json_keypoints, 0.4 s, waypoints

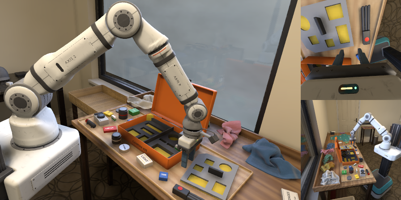R 283 -512 111, 0 0 -100, -96 29 0, 44. Camera -399 -601 645, 86 33 -39, 37 -93 5
{"arm": {"points": [282.2, -511.8, 230.9, 313.4, -520.7, 111.1, 252.3, -502.4, 110.8]}}

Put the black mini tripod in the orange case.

{"arm": {"points": [203.7, -543.4, 220.9, 234.4, -552.4, 101.0, 173.2, -534.4, 100.9]}}
